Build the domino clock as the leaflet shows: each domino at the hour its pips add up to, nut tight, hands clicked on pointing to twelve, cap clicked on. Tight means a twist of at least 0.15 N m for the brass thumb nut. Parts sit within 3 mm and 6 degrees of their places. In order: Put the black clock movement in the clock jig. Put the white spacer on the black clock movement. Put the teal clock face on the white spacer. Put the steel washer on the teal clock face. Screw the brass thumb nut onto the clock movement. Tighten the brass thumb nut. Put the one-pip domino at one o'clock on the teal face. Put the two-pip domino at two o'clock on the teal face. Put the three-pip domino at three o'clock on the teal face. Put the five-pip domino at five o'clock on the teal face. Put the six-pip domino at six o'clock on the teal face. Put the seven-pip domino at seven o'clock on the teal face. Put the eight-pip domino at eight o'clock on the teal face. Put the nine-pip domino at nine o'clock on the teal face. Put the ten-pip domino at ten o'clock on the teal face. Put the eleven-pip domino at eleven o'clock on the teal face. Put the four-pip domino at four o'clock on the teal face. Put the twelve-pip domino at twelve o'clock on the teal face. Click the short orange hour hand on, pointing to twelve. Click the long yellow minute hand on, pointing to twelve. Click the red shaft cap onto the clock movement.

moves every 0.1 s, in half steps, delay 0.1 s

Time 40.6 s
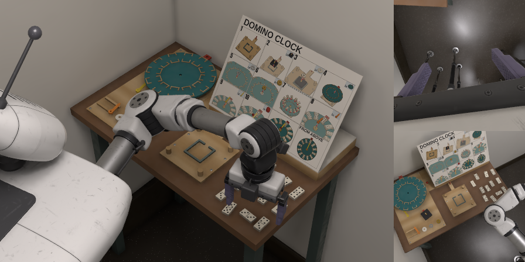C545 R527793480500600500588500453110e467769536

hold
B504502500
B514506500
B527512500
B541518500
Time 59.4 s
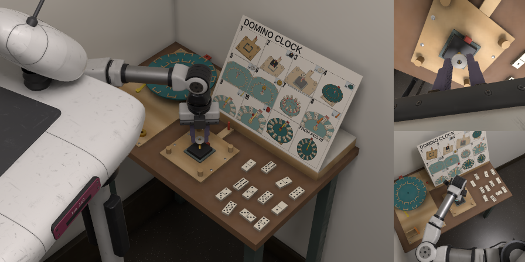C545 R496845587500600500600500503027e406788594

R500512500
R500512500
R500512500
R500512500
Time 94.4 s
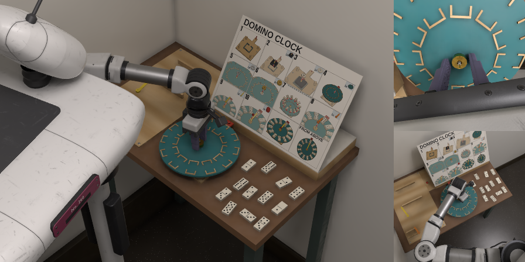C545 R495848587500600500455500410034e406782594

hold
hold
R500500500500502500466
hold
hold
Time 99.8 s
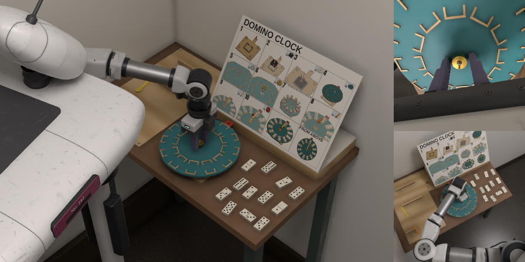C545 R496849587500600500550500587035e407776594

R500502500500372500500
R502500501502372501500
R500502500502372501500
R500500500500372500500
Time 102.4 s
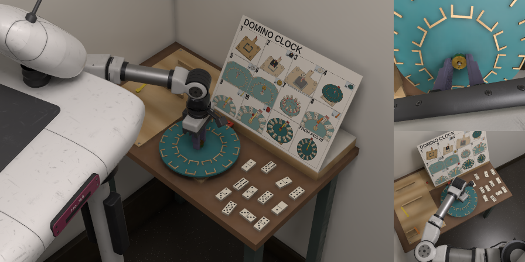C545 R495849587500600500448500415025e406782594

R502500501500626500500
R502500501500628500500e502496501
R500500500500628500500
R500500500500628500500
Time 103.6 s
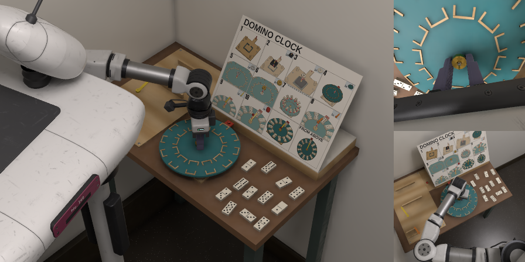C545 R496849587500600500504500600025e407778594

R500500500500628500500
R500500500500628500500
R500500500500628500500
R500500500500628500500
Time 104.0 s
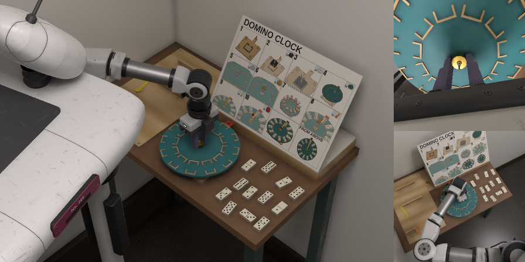C545 R496849587500600500580500560025e408776594

R499500502500628500500
R499500502500628500500
R499500502500628500500
R499500502500628500500
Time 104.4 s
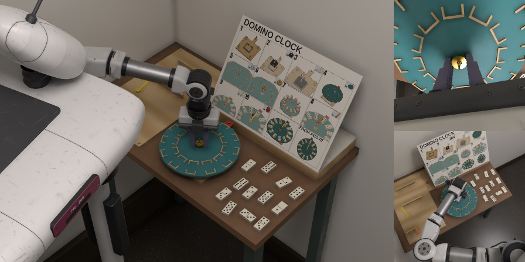C545 R495849587500600500597500476025e408775594

R499500502500628500500e500502500
R499500502500628500500
R501500503500628500500
R502500501500602500510
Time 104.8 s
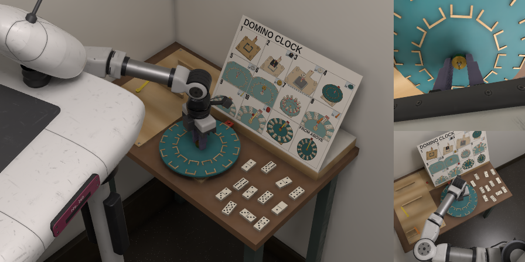C545 R495849587500600500543500410025e408775594

R502500501500554500509
hold
R500500500501502498500
hold
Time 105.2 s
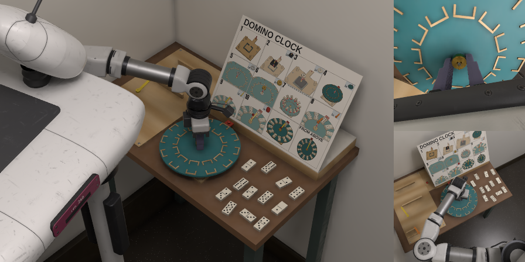C545 R496849587500600500509500400028e408774594

hold
R500500500500476500500
R500502500500432500500
R500500500500398500500
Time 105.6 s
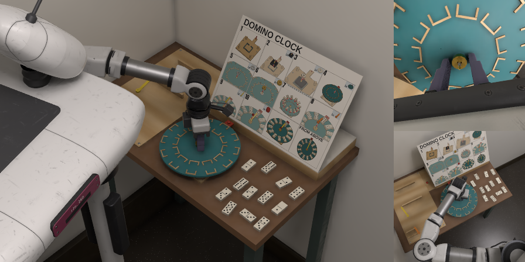C545 R496849587501600500520500402034e407774594

R500500500499384502500e504506501
R500500500499382502500
R500502500500382500500
R500502500500382500500
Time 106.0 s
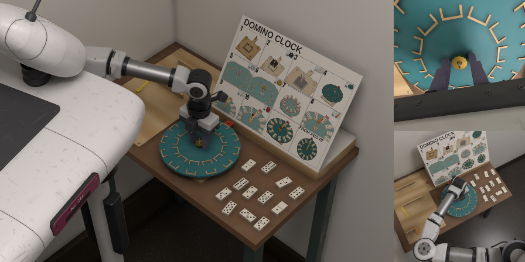C545 R496849587500600500584500445034e408775594

R500500500500382500500
R501498498500382500500e500508500
R500500500500384500500
R500500500500384500500
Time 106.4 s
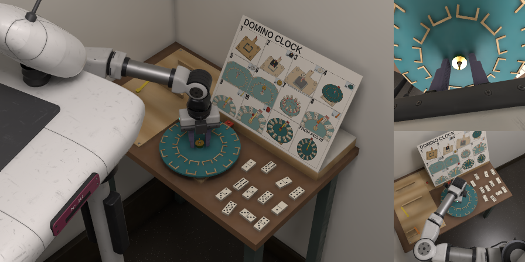C545 R496849587500600500597500523034e408775594

R500500500500382500500
R500500500500382500500
R500500500500382500500e498508499
R502500501500382500500
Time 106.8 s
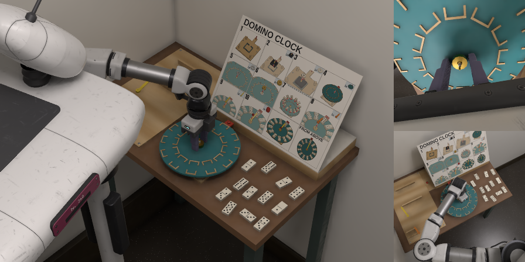C545 R496849587500600500550500587034e408776594

R502500501500382500500
R500498500502384501500
R500500500502384501500e496508501
R500500500500406500500
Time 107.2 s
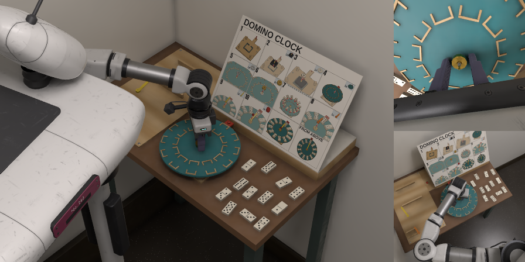C545 R496849587500600500472500596034e408777594

R500500500500448500500
hold
R500500500
hold
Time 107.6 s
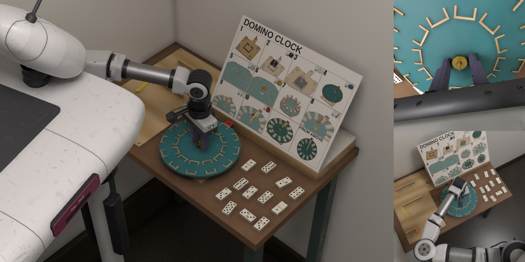C545 R496849587500600500442500581034e407778594

R500500500500502500466
hold
R500500500
hold
hold
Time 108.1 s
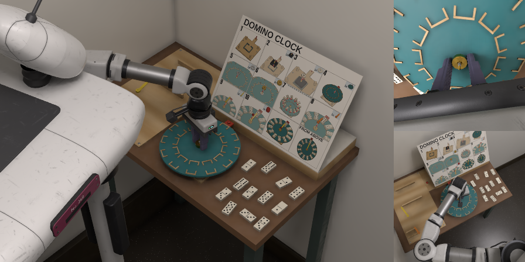C545 R496849587500600500443500582025e407778594

hold
R500500500500506500500
R500500500500540500500
R500500500500580500500
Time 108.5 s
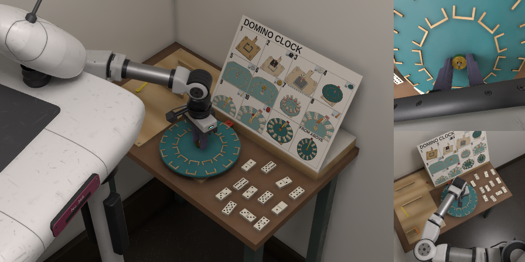C545 R496849587500600500445500584024e407778594

R500500500500604500500
R500500500500608500500
R500500500500608500500
R500500500500608500500e500498500
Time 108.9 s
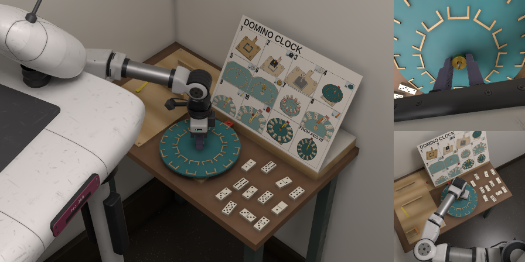C545 R496849587500600500512500599024e407777594

R500500500500608500500
R500500500500604500500
R500500500500584500500
R500500500500560500500
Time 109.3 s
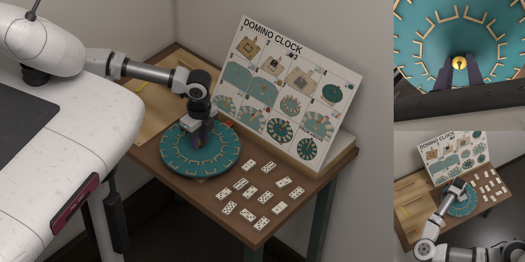C545 R496849587500600500575500566024e407776594

R500500500500544500500
R500500500500542500500e498508499
R500500500500542500500
R500500500500542500500
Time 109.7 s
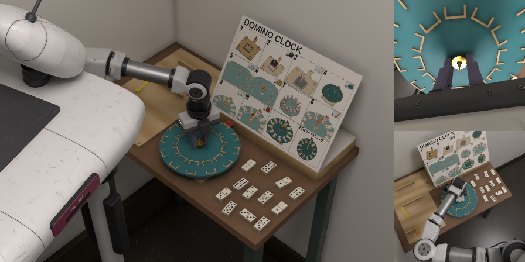C545 R496849587500600500592500538024e407776594

R500500500500540500500
R500500500500540500500
R500500500500542500500
R500500500500542500500
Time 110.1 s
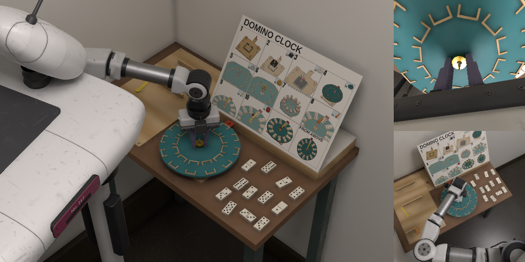C545 R496849587500600500599500511023e407776594

R500500500500542500500
R500500500500542500500
R500500500500542500500
R500500500500540500500
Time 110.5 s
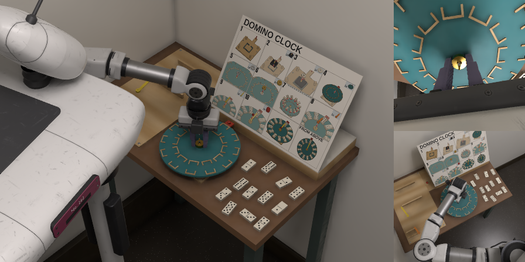C545 R495849587500600500598500482023e407775594

R500500500500532500500
R500500500500522500500
R500500500500500500500
hold
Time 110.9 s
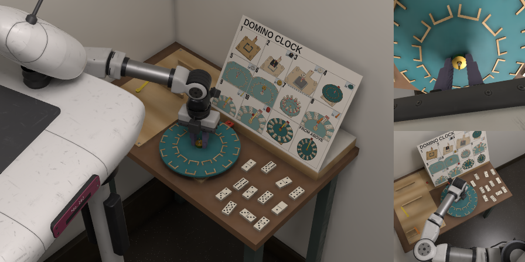C545 R495849587500600500593500464023e407775594

hold
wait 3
R500500500500504500500
R500500500500510500500
hold
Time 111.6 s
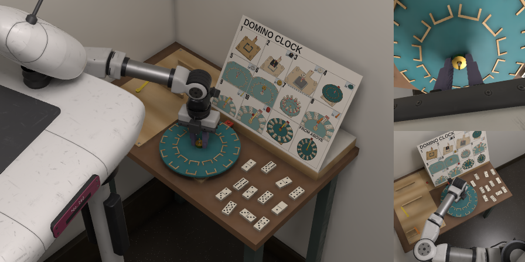C545 R495849587500600500594500466023e407775594

hold
hold
R500500500500502500510
R500500500500502500509
hold
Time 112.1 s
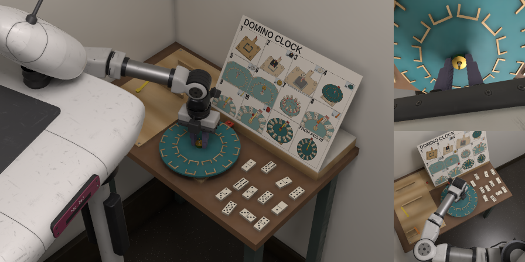C545 R495849587500600500593500463023e407775594

hold
hold
hold
R500488500
R501468498
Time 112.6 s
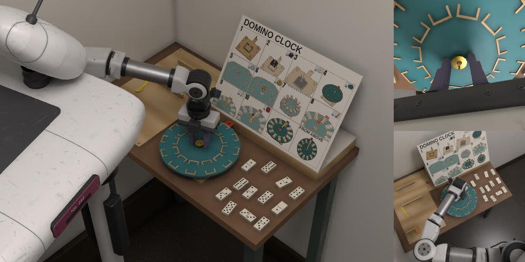C545 R495849587500600500593500462032e407775594

R512452487500482500500
R531448468500454500500
R552460447500426500500
R564480437500408500500
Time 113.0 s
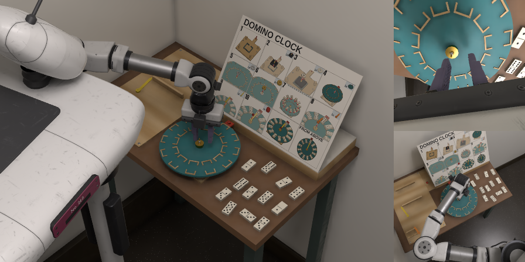C545 R500840583501600500598499482032e410771594

R571494430500398500500
R571500428500394500500
R571500428500394500500
R573500429498394499500
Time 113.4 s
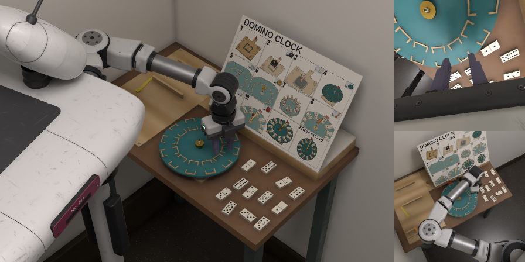C545 R514839569500600500587500549032e427768596

R573500429499394497500
R573500429501394498500e595502484
R571500428500396500500e595498478
R571500428500396500500e593496473
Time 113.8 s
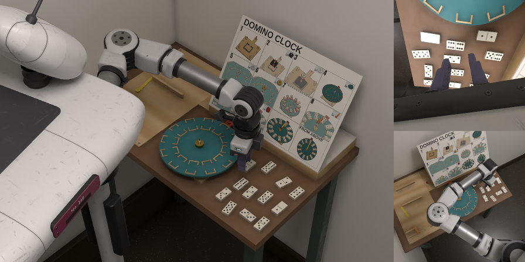C545 R529838555500600500532500595032e446766594

R571500430500394500500e593496467
R571500428501394498500
R567512433501402498500
R561536442501412498500
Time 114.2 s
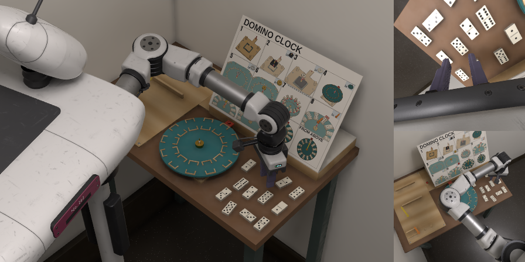C545 R543839541500600500461500592032e466766588

R543554457500436500500
R522558478500466500500
R506544494
R500522500499498497500
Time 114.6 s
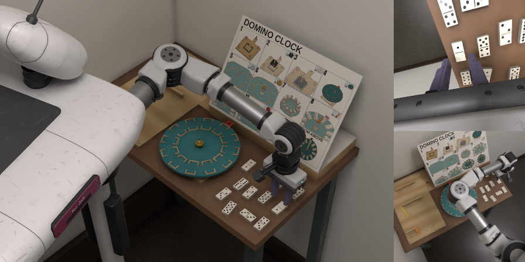C545 R551849534499600500430499571032e478770581

R500506500
hold
hold
R500512500e500516500
R498526499502502501500e503520499
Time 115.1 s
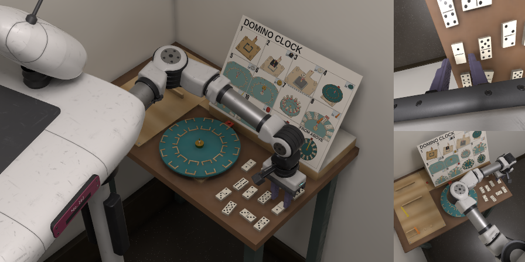C545 R551850534500600500430500571032e478771582

R498536499
R500530500
R500522500
R500512500
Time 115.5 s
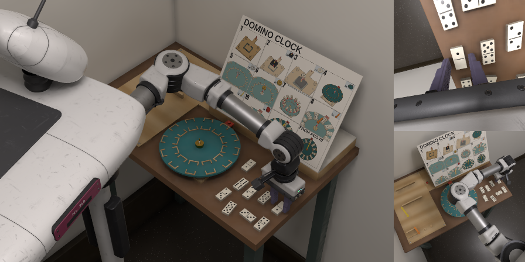C545 R551856534500600501430499572032e478775581

hold
R500502500
R500500500500500500468
hold
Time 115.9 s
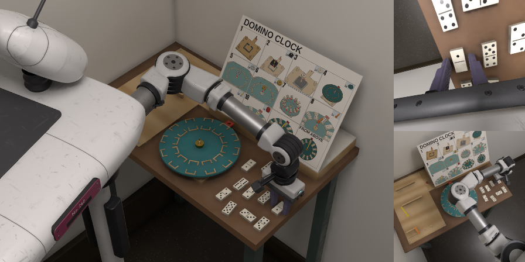C545 R551858534500600501430499572032e479776581

hold
hold
R500496500
R500478500
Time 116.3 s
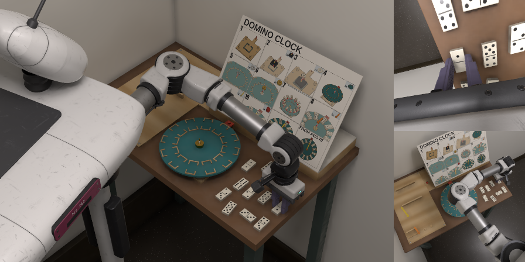C545 R551858534500600501430499572021e479776581

R497456503500502500500
R486434523500506500500
R475426546500510500500
R462446574498516499500
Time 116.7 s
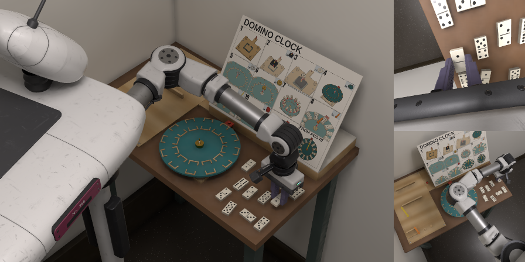C545 R549848537500600501432500574021e476772582

R452476590500522500500
R446498603499524502500
R446500604500524500500
R444500604500524500500
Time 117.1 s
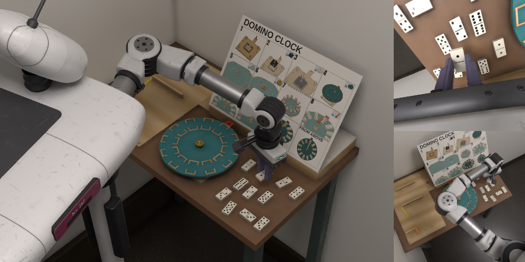C545 R539843554500600500444500583021e461768589

R444500602502524501500
R446500603501524503500
R446500603499524502500
R446500603500524500500
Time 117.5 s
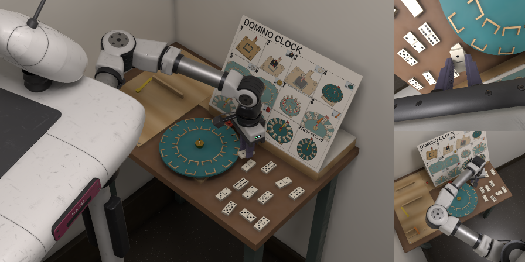C545 R528843575500600500459500591021e444768594

R448502597500522500500
R462512574500516500500
R477522545500510500500
R490520518
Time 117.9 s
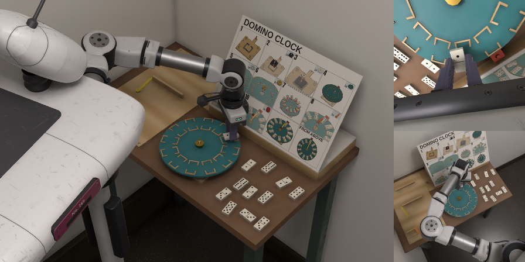C545 R518844592500600500471500596021e431769596

R496510505
hold
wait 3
R502504501
R502508501
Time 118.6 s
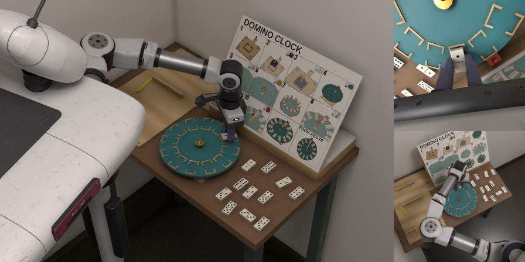C545 R517846593500600500472500596021e429770596

R500510500
R500510500
R500512500
R501510498
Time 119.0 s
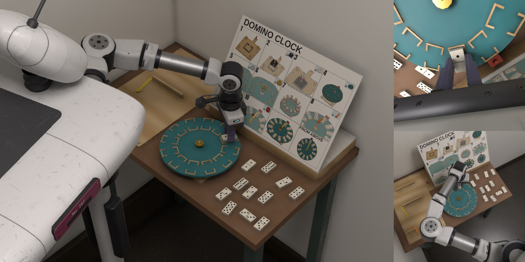C545 R518848593500600500472500596021e430771596

R501506498
R500500500
hold
hold
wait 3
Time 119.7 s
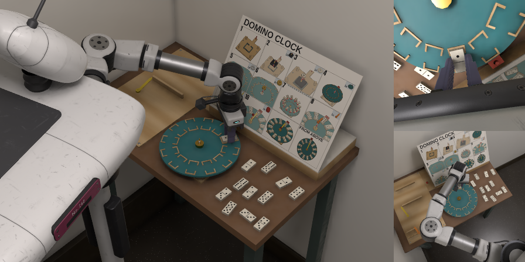C545 R518849593500600500472500596021e430772596

R500500500500500500510
R500500500500502500508
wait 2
R503496497500498500500
R507480492500492500500
